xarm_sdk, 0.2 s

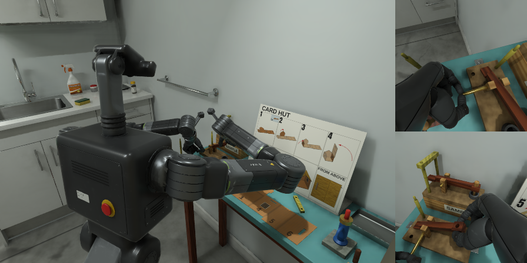R 575 -85 102, 22 49 -85, 91 -41 0, 7, tips 15 31 125, 15 61 125, 7 45 63, -10 43 56, -22 42 51. L 544 21 42, 32 -46 -83, -34 -87 36, 0, tips 18 -36 106, 19 -52 108, 7 -44 63, -10 -42 56, -22 -42 51. Base. Camera -357 -504 623, 78 47 -41, 50 -87 -5
right.set_servo_cartesian([575.5, -84.6, 102.4, -179.8, -32.1, 65.5])
right.set_gripper_position(64)
right.move_thumb(14.9, 31.2, 124.7)
right.move_index(15.4, 61.4, 125.4)
right.move_middle(6.8, 45.4, 63.2)
right.move_ring(-10.1, 43.1, 55.8)
right.move_little(-21.8, 41.8, 51.2)
left.set_servo_cartesian([543.9, 20.7, 41.7, 156.6, -25.8, -10.5])
left.set_gripper_position(0)
left.move_thumb(17.5, -36.2, 106.2)
left.move_index(19.0, -52.5, 107.7)
left.move_middle(6.5, -44.5, 62.8)
left.move_ring(-10.4, -42.0, 56.2)
left.move_little(-22.0, -42.0, 50.7)
base.move(0.0, 0.0, 0.0)

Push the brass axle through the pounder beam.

right.set_servo_cartesian([575.6, -84.6, 102.6, -179.8, -32.2, 65.6])
right.set_gripper_position(0)
right.move_thumb(15.8, 40.8, 122.3)
right.move_index(16.5, 52.5, 122.6)
right.move_middle(6.8, 45.4, 63.1)
right.move_ring(-10.4, 42.6, 55.9)
right.move_little(-21.4, 41.8, 51.2)
left.set_servo_cartesian([544.2, 19.6, 45.1, 156.9, -23.5, -10.6])
left.move_thumb(18.5, -40.3, 104.1)
left.move_index(20.0, -47.7, 104.9)
left.move_ring(-10.6, -42.2, 56.1)
left.move_little(-21.6, -42.0, 50.5)
base.move(-0.1, -0.1, 0.0)
